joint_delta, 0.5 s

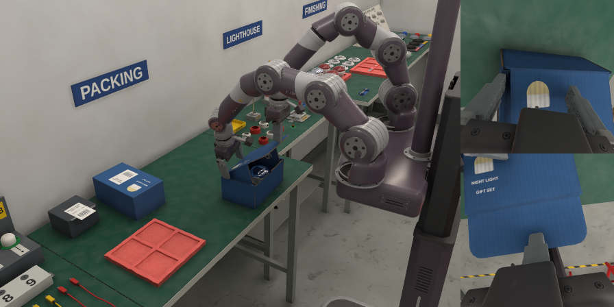R joints -26 18 24 96 0 41 27, 410 -17 236, 1 0 -100, 0 -100 0, 0. L joints -6 48 23 66 28 44 -15, 547 69 130, 0 -33 -94, 0 -94 33, 94. Torso joints 774. Base. Camera -187 1233 911, 48 -74 -47, -85 -52 -3

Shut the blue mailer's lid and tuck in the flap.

R471543587540500331530500 L502522499484504496490500 B500500500
